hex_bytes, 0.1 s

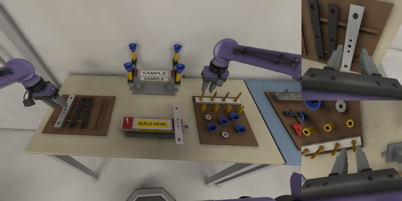R 271 504 455, 0 100 1, -100 0 4, 24. L -434 545 391, 16 99 -1, -99 16 4, 44. Base. Camera 1464, 0 79 61, 100 0 0

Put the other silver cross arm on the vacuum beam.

800800800800800800BE98007FC8007B57FB801810800800800
